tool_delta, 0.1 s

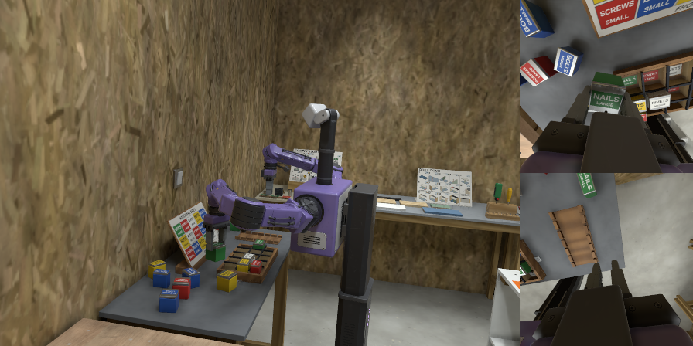R 72 461 2244, 0 100 0, 23 0 97, 20. L -139 544 1599, 0 100 0, 62 1 78, 55. Base. Camera 682, 1 16 99, 100 -5 0

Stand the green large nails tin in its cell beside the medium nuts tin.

R500500500 L490561508499499456491 B500500500
